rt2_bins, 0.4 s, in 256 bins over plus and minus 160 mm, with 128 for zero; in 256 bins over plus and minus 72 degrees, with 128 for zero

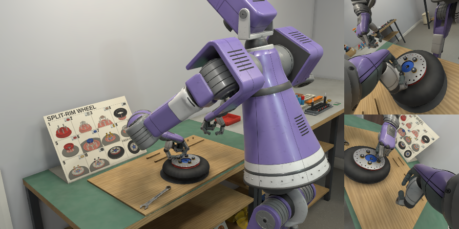R 356 -176 121, -1 0 -100, 87 50 -1, 9, tips 17 30 106, 18 64 108, 6 43 74, -10 40 66. L 389 15 66, -14 -4 -99, 42 90 -9, 7, tips 18 -32 106, 18 -62 109, 7 -45 63, -10 -43 56. Base. Camera -591 967 709, 69 -65 -31, -70 -71 -5

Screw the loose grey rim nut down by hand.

0 128 128 128 128 128 128 231 128 128 128 128 128 128 128 128 128 128 128 128 128 128 128 133 128 164 238 127 128 128 128 127 128 128 129 135 128 130 133 128 128 128
